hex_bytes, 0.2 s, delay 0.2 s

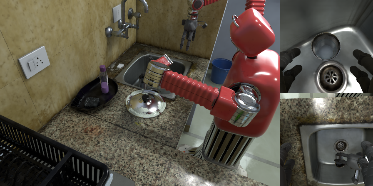R 307 547 1122, 0 100 0, -42 0 -91, 126, tips 18 -74 147, 18 74 147, -18 74 147, -18 -74 147. L 79 798 1103, -36 81 47, 81 1 59, 99, tips 18 58 147, 18 -57 147, -18 -57 147, -18 57 147. Camera 1607, 2 65 76, 100 -3 0

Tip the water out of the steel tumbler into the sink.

8008008008008008000008008008008008008008008008008008008008027F69B47F27D27FC53F8008128008008217FF80081A7FF8007FD7FF
